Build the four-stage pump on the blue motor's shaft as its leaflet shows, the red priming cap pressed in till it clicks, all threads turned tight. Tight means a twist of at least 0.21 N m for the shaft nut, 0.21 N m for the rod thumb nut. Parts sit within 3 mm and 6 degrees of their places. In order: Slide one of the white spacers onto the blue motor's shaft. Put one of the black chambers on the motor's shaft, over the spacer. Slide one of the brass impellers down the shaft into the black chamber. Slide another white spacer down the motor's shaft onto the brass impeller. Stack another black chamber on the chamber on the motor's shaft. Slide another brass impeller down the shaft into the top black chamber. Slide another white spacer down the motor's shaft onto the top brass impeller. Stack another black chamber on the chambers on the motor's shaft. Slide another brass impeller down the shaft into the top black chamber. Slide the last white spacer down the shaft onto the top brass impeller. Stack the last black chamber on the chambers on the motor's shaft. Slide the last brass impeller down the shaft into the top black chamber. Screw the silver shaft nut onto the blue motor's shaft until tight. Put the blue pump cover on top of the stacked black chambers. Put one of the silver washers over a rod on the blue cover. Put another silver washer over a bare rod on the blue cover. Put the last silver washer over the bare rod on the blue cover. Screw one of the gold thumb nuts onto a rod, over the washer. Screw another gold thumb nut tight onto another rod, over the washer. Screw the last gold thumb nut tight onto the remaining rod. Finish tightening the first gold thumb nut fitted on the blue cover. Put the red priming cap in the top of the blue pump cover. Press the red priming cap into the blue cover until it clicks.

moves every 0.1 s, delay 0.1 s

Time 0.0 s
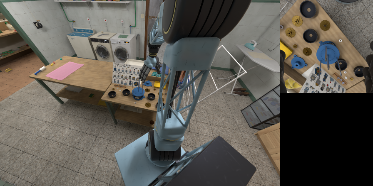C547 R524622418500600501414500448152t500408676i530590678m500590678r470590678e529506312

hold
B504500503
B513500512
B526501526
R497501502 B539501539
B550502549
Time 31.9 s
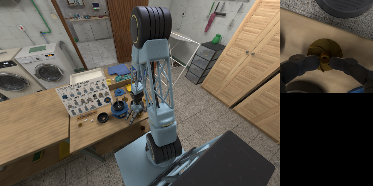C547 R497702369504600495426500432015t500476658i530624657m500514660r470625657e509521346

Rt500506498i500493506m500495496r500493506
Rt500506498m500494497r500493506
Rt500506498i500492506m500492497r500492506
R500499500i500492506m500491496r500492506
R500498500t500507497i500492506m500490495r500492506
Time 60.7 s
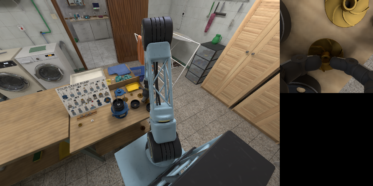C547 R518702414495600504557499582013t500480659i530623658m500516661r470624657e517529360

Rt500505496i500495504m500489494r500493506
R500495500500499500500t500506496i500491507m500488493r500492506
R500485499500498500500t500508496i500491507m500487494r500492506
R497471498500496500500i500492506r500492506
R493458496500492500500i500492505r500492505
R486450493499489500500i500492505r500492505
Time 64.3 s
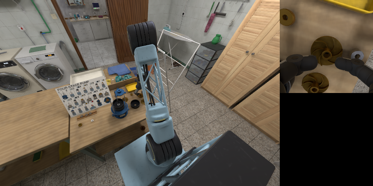C547 R502697434496600505579500561029t500473658i530625657m500525661r470624657e503534362

R501511500t500502500m500498500
R501515500t500506500m500494500
R500512500
R500507500m500494500
R500502500t500503500m500494500
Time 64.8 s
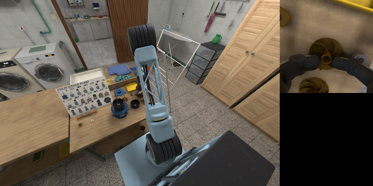C547 R503702434496600505579500561020t500477658i530625657m500520661r470624657e503537365

R500499500t500503500m500494500
R500497500t500503499m500499499
Rt500504499m500501499
Rt500500499m500497499
R501500500t500502498i500496503m500492497r500498502
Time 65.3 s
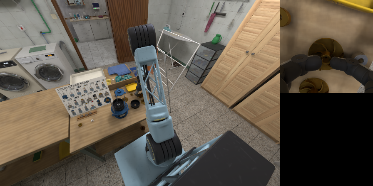C547 R503702434496600505579500561013t500480658i530625657m500517660r470624657e503537365

Rt500504497i500493506m500488495r500495504
Rt500507496i500493506m500488494r500493506
Ri500492506m500488494r500492506
Rt500508496i500492506r500492506
R500499500i500492506r500492506
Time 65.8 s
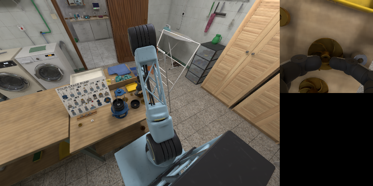C547 R503702434496600505579500561013t500479658i530616664m500515660r470617663e503537365

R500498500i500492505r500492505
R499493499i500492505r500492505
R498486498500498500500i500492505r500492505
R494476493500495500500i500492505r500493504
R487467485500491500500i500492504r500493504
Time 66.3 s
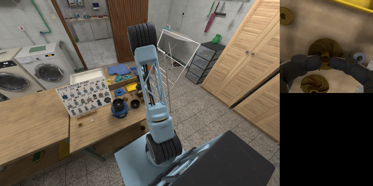C547 R502698433496600505578500563012t500479658i530604672m500515661r470605670e503535364

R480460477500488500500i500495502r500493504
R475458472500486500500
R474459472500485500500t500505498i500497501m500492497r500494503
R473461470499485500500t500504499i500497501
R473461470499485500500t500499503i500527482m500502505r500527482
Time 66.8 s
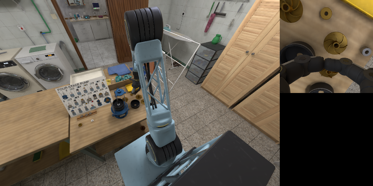C547 R491679421495600505562499578000t500485655i530597675m500505656r470596675e504522346

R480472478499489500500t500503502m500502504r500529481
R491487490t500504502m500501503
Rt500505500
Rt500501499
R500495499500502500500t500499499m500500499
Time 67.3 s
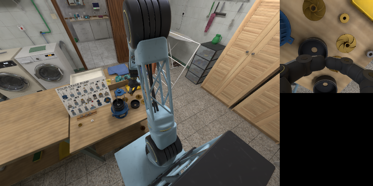C547 R485670414495600504552500585000t500487659i530624657m500508660r470624657e505516334

R500488500501505500500t500493500m500507500
R502477502500509500500t500488500m500515500
R506466506500514500500t500487500m500516500
R510465512500517500500m500512500
R515472518500517500500
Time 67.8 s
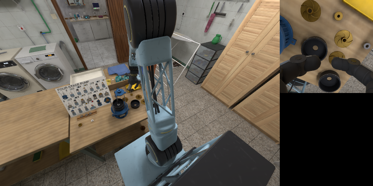C547 R486659415495600505565499576022t500476658i530624657m500521660r470624657e506513328

R517491521499516500500
R518512522499516499500t500499500
R516530518499518499500
R512540514500519500500
R509544510501519500500
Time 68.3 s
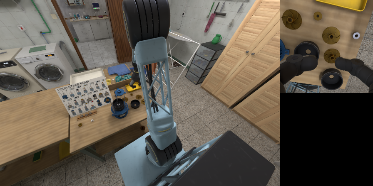C547 R495662425497600505584500554029t500473658i530624657m500525660r470624657e505516333

R506546506501519500500
R504547504501519500500
R503547503501520500500
R502543502501518500500
R500539501500516500500
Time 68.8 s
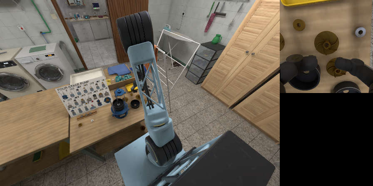C547 R497687428499600506598500520029t500473658i530624657m500525660r470624657e495528351

R500531500500513500500
R500522500501510500500
R500513500501506500500
hold
hold
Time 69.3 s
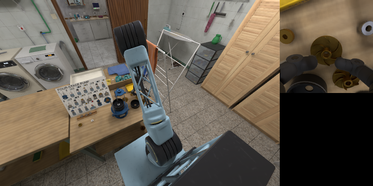C547 R497697428499600506600500505029t500473658i530624657m500525660r470624657e492534357

hold
hold
R501506500
R501511500t500503500m500498500
R501514500t500506500m500495500
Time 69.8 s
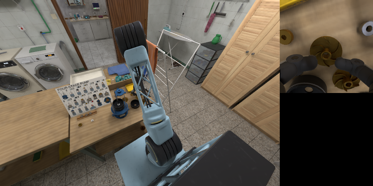C547 R497699428499600506600500505029t500473658i530624657m500525660r470624657e492534358

R500512500m500495500
Rm500495500
R500503500t500503500m500495500
Rt500503500m500495500
Rt500503500m500495500
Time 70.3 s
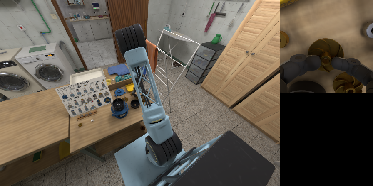C547 R497703428499600506600500505016t500478658i530624657m500518660r470624657e492537361

Rt500499499m500499499
Rt500501498i500498502m500495497r500498502
Ri500494505r500495504
Rt500503499i500493506m500495498r500494505
Ri500493506r500493506
R500500500i500494505r500495504
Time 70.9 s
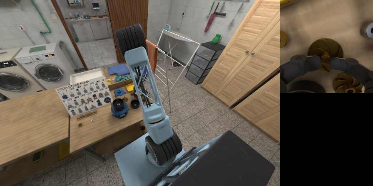C547 R498703428499600506600500505013t500479657i530619662m500516659r470620661e492537361

Ri500496503r500494505
R500500500i500499501
hold
R500499500
Ri500502498
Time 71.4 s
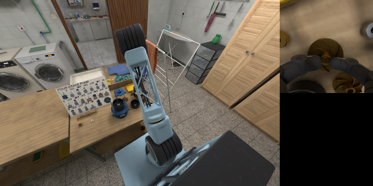C547 R498703428499600506600500505013t500479658i530616665m500516660r470613666e492537361

R500499500
R500499500t500504498i500501499m500494498r500499500
R500498500i500501499r500498501
R500497500t500505498i500501499m500493497r500497502
R500495500t500506497i500501499m500492496r500494504
R500494500i500501499m500491495r500493504
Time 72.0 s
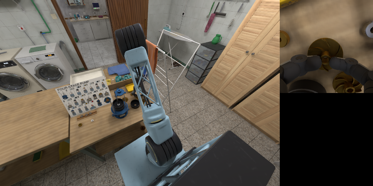C547 R498702428499600506600500505013t500479658i530612667m500515660r470611667e492537360

R500495500t500507497i500501499m500490495
R500497500i500501499m500489494r500495503
R500498500t500508496i500501499m500488494r500494503
Ri500502499r500493504
hold
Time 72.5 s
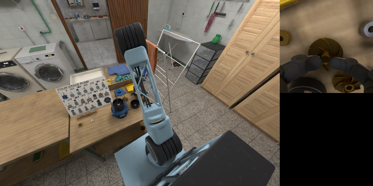C547 R498700428499600506600500505012t500480659i530606672m500515660r470601673e492536359

R500498500i500503498m500487493r500495502
R500493500500499500500
R500486499500498500500
R499476498500494500500
R497468496500489500500
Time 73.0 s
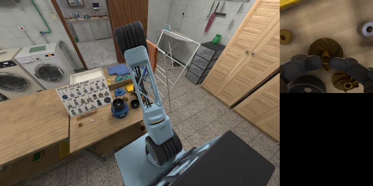C547 R498698428499600506600500506012t500480659i530606671m500515661r470595676e492534357

R492459492500485500500
R488453486500482500500
R483450481500480500500
R480451477499480500500
R477454474499480500500
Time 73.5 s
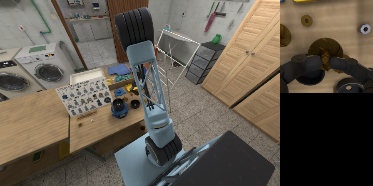C547 R493677423498600507595500532012t500480659i530606671m500515661r470595676e497522342

R475456472499479500500
R473457471499479500500
R472459470499479500500
R470461468499479500500
R470462467499479500500
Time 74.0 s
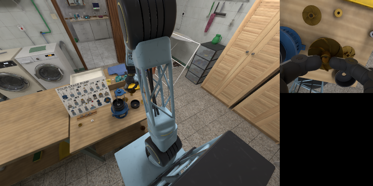C547 R479654407496600505575500566012t500480659i530606671m500515661r470595676e507509316

R469464466499479500500
R468466465499479500500
R467469464499479500500
R466471463499480500500
R468476465499481500500
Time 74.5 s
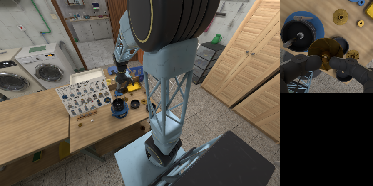C547 R463637390495600504547499588012t500480659i530606671m500515661r470595676e515505301

R471483469499484500500
R479493477499488500500
R486501486499492500500
R494503493
R498502498
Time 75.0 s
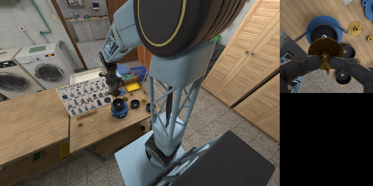C547 R452632377495600502526499597012t500480659i530606671m500515661r470595676e517504297

hold
hold
hold
R501506499
R501514499
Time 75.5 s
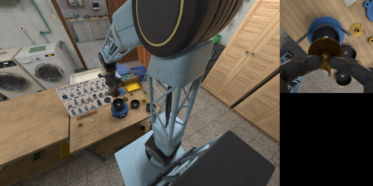C547 R452632377494600502526500597012t500480659i530606671m500515661r470595676e517504297

R501521499
R500523500
R500521500500499501500
R500520500
R501520500
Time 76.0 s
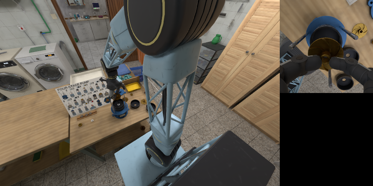C547 R452642377494600501525500597012t500480659i530606671m500515661r470595676e512505302

R500523500
R500530500
R500537500
R500538500
R501533500t500507496i500501499m500491495
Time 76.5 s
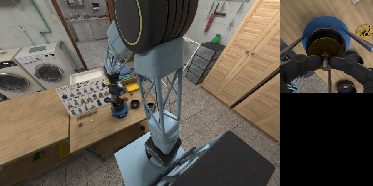C547 R452655377494600501525501597012t500480659i530606671m500515661r470595676e506507308

R501524500t500502499i500501500m500497499
R500515500t500499500i500501500m500501500
R500507500
Rt500498500
Rt500498500m500502500
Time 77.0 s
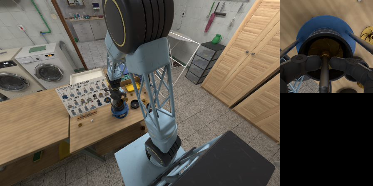C547 R452667377494600501525500597013t500479658i530607671m500515660r470595676e500510314

Rt500496500m500505500
Rt500492500i500507495m500510500r500510495
Rt500492500m500510500r500517491
Ri500513490r500517491
Ri500511492m500502500r500516489
R500495500t500496500m500502501r500514490
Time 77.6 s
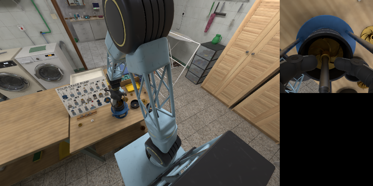C547 R452667377494600501525500597029t500472658i530609669m500524660r470609669e500510314

R500485500t500497500r500511491
R500469500t500499500i500505496m500501500
R500453500t500503500i500505495m500499500r500502498
R500443500t500504500i500505495r500505496
R500440500i500505496r500505496
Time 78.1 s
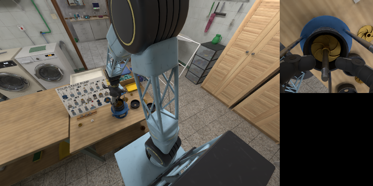C547 R452653377493600502525500597032t500471658i530619662m500525660r470621661e509506305

R499445500500501499500r500503497
R498454500500502499500i500508493
R488467496499505499500i500505496r500501499
R472480491499509500500r500503497
R457495485499513500500
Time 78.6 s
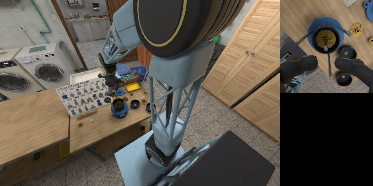C547 R451631377494600502529500596028t500473658i530625657m500525660r470622659e517504297

R448507481500515499500
R446517480500517499500
R446523481500517500500
R449528481500516501500
R452532482500513501500
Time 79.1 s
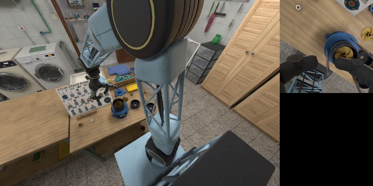C547 R427634368496600503553500585028t500473658i530625657m500525660r470622659e505506301

R455537483500509501500
R457541484
R461545486501501501500
R464547487
R468550488
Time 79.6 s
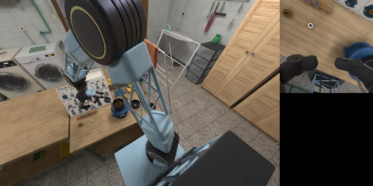C547 R404653359496600503564500577028t500473658i530625657m500525660r470622659e484514308

R473553490
R478556492
R482558494
R487557495
R492552497
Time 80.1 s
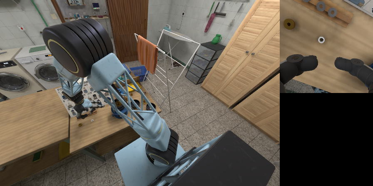C547 R391680354496600504564500577028t500473658i530625657m500525660r470622659e463526314

R497543499
R499531500
R500518501
hold
hold
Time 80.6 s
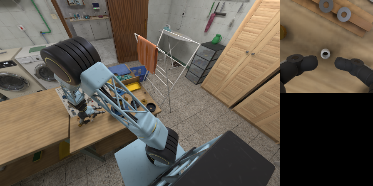C547 R388700353496600504564500577028t500473658i530625657m500525660r470622659e451537318

hold
hold
R500506499
R499511498t500501500m500498500r500502498
R499514499t500505500m500495500
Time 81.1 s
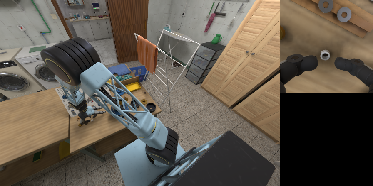C547 R388701353495600504564500577028t500473658i530625657m500525660r470622659e450537318

R500512500m500495500
Rm500495500r500503497
Rt500503500m500495500
R500498500t500503500m500495500
R500498500t500503500m500495500
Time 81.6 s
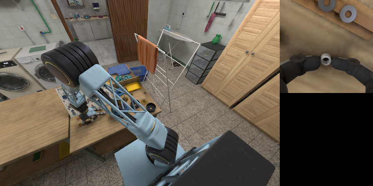C547 R388705353495600504564500577015t500478658i530625657m500517660r470621661e448540319

Rt500504500m500495500
Rt500504500m500495500
Rt500500499i500499501m500498499
Rt500502498i500496504m500495497r500502498
Rt500504497i500493506m500492495r500497502
R500495500i500493506r500494505
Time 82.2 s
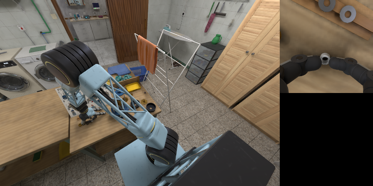C547 R388705353495600504564500577012t500479658i530623658m500514661r470620661e448540319

R500485500t500506497i500492506m500491495r500493505
R500472500i500492506r500495504
R500459500i500492506r500496503
R502455500i500492505r500494504
R503460501i500492505r500497502
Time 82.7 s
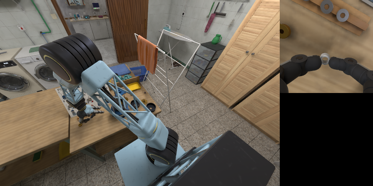C547 R388692353495600504564500577011t500479659i530612668m500514660r470610669e454534316

R511464504i500493505
R520462508i500492504r500499501
R530457512i500495503
R535456513i500500499
R537458514i500498501r500501499
